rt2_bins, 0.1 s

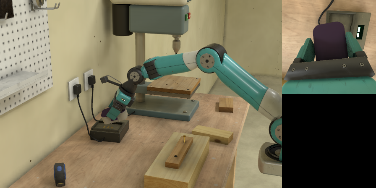R 905 -160 134, 54 10 -84, 31 -95 8, 73. Camera 267 1291 741, 32 -89 -32, -94 -33 0

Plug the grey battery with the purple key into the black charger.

0 134 124 128 138 120 119 84
